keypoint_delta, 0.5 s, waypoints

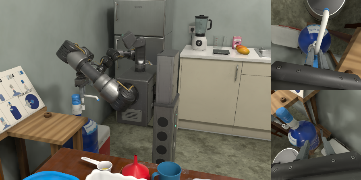R -332 606 1859, -55 71 -44, -62 0 78, 41. L -341 605 1613, 0 100 0, -28 0 -96, 13. Base. Camera 1458, 0 33 94, 100 -1 0

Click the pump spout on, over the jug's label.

R499500500501499500501499499 L500538500501501506498501496 B500500500
